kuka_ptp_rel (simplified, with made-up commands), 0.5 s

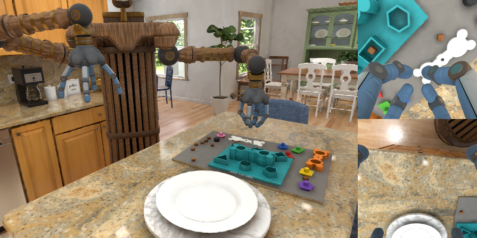R joints 47 104 -75 117 109 -96 -17, 569 -146 352, 0 0 -100, 0 100 0, 195, tips 0 -110 179, 109 0 179, 0 109 179, -109 0 179. L joints 90 89 -93 111 88 -87 66, 533 579 142, 0 0 -100, -71 -70 0, 27, tips 0 23 179, 24 0 179, 0 -23 179, -23 0 178. Torso joints 400. Base. Camera 1590 7 543, -93 18 -31, 20 98 -3

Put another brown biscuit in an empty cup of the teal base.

L: PTP_REL {A1 2.00, A2 -0.82, A3 -1.01, A4 4.78, A5 -1.25, A6 0.23, A7 -8.48}
L: GRIP(27.9)
